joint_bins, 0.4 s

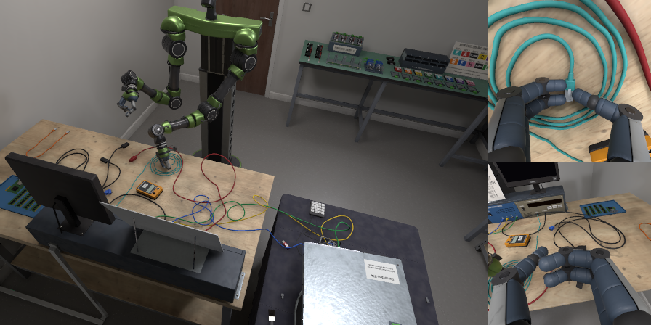R joints 41 1 137 69 -96 66, 520 -371 1116, 90 -9 -42, -10 -99 0, 3, tips 0 -42 145, 12 -21 103, -12 -22 103. L joints -37 38 58 -43 -91 -98, 621 -79 859, 3 4 -100, 66 75 5, 7, tips 0 12 128, 12 -13 130, -12 -12 130. Torso joints 615. Base. Camera 1662 563 2107, -70 -12 -70, -25 96 8

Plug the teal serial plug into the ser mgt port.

128 128 128 128 128 128 6 128 128 128 128 128 128 128 128 128 127 145 118 128 122 124 0 128 128 128 128 128 128 128 128 128 128 128 128 128
